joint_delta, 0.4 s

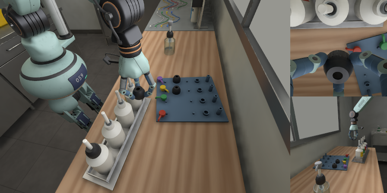R joints 20 33 94 1 47 -72, 509 -185 212, 2 -3 -100, 61 79 -1, 37, tips 0 -27 146, 23 13 146, -23 13 146. Torso joints 319. Base. Camera 642 -504 556, -23 64 -73, 97 23 -10

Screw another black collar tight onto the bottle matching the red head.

R586446552511496140485t500509497i490493496m510495496
